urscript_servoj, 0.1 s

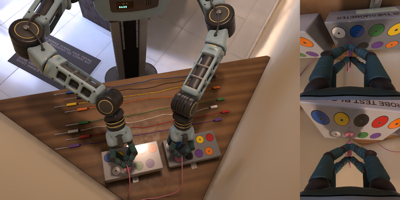R joints 98 32 -109 83 -121 49 153, 689 -143 143, 69 6 -72, -9 100 -1, 0, tips 19 -5 131, 19 5 133, -19 6 131, -19 -10 131. L joints 96 8 -116 55 -91 52 138, 686 59 91, 47 -5 -88, 8 100 -1, 0, tips 19 3 130, 19 -7 131, -19 -7 131, -19 9 130. Torso joints 740. Base. Camera 819 -126 906, -40 13 -91, 22 98 5
servoj([1.7037, 0.5594, -1.9011, 1.4439, -2.1149, 0.8498, 2.6644]) # right
rq_move(255) # right
set_thumb([0.019, -0.005, 0.131]) # right
set_index([0.019, 0.005, 0.133]) # right
set_middle([-0.019, 0.006, 0.131]) # right
set_ring([-0.019, -0.010, 0.131]) # right
servoj([1.6738, 0.1380, -2.0226, 0.9537, -1.5898, 0.9101, 2.4015]) # left
rq_move(255) # left
set_thumb([0.019, 0.003, 0.130]) # left
set_index([0.019, -0.007, 0.131]) # left
set_middle([-0.019, -0.007, 0.131]) # left
set_ring([-0.019, 0.009, 0.130]) # left
set_torso([0.740])
set_base([0.000, 0.000, 0.0000])

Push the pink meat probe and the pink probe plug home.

set_thumb([0.019, 0.017, 0.119]) # right
set_index([0.019, -0.028, 0.109]) # right
set_middle([-0.019, -0.024, 0.111]) # right
set_ring([-0.019, 0.020, 0.113]) # right
servoj([1.6772, 0.1394, -2.0227, 0.9587, -1.5905, 0.9122, 2.4046]) # left
set_thumb([0.019, -0.016, 0.120]) # left
set_index([0.019, 0.021, 0.113]) # left
set_middle([-0.019, 0.021, 0.113]) # left
set_ring([-0.019, -0.018, 0.114]) # left
set_base([0.000, 0.000, 0.0002])
